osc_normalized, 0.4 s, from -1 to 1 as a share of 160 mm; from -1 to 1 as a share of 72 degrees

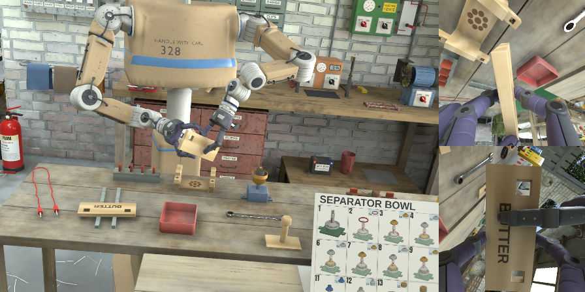R 365 -7 209, 82 57 -10, -19 44 88, 63, tips 0 -42 146, 0 38 146. L 362 19 189, 22 -50 -84, 91 41 0, 5, tips 0 8 144, 0 -14 145. Base. Camera 1776 -400 812, -88 29 -38, 28 96 9

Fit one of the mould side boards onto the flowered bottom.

[-0.010, -0.009, -0.001, 0.000, 0.000, 0.000, -0.08, 0.000, -0.172, 0.030, 0.000, 0.240, 0.062, 0.000, 0.000, 0.000, 0.000, 0.000, 0.000, 1.00, 0.000, 0.000, 0.000, 0.000, 0.000, 0.000, 0.000, 0.000, 0.000]
